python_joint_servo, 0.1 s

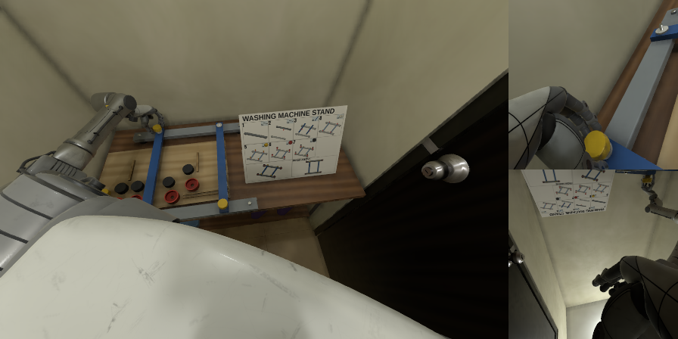R joints -58 13 -18 94 -10 101 -120, 79 -290 192, 44 -35 82, 52 85 9, 104, tips 9 -10 133, 25 112 135, 7 113 135, -11 113 131. L joints 3 59 3 76 68 -54 -18, 521 709 83, -2 1 -100, -100 4 2, 39, tips 14 -22 134, 27 -78 136, 7 -77 136, -11 -47 61. Torso joints 855. Base. Camera 113 29 719, 49 20 -85, 38 -93 0
right.servo_j([-1.019, 0.220, -0.322, 1.633, -0.176, 1.759, -2.097])
right.gripper.move(0.104)
right.move_thumb(0.009, -0.010, 0.133)
right.move_index(0.025, 0.112, 0.135)
right.move_middle(0.007, 0.113, 0.135)
right.move_ring(-0.011, 0.113, 0.131)
left.servo_j([0.051, 1.026, 0.057, 1.335, 1.192, -0.945, -0.315])
left.gripper.move(0.039)
left.move_thumb(0.014, -0.022, 0.134)
left.move_index(0.027, -0.078, 0.136)
left.move_middle(0.007, -0.077, 0.136)
left.move_ring(-0.011, -0.047, 0.061)
torso.move(0.855)
base.move(0.000, 0.000, 0.000)

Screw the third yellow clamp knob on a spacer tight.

left.servo_j([0.012, 0.880, 0.120, 1.468, 0.653, -0.995, 0.348])
left.move_thumb(0.014, -0.024, 0.134)
left.move_index(0.026, -0.078, 0.136)
left.move_ring(-0.011, -0.046, 0.067)
base.move(0.000, 0.000, 0.001)
